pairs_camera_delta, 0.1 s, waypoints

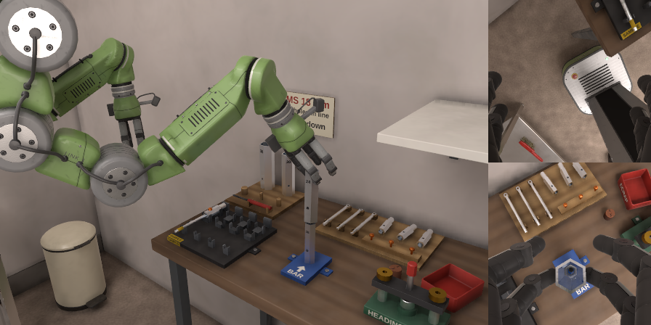R 158 17 914, 55 69 47, 32 34 -88, 46, tips 18 -31 147, 18 31 147, -18 21 146, -18 -19 146. L -297 -37 1168, 13 94 32, 23 28 -93, 126, tips 18 74 147, 18 -74 147, -18 -74 147, -18 74 147. Base. Camera 603, -4 -93 -37

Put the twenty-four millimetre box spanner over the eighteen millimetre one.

R: position x=-1 y=+6 z=+3 grip=-1 thumb thumb_x=+0 thumb_y=+0 thumb_z=+0 index index_x=+0 index_y=+0 index_z=+0 middle middle_x=+0 middle_y=-13 middle_z=-5 ring ring_x=+0 ring_y=+14 ring_z=-5 | L: position x=+0 y=+0 z=+0 rotation rx=+0.0 ry=+0.0 rz=-0.1 | base forward=-1 left=+0 turn_left=+0.0
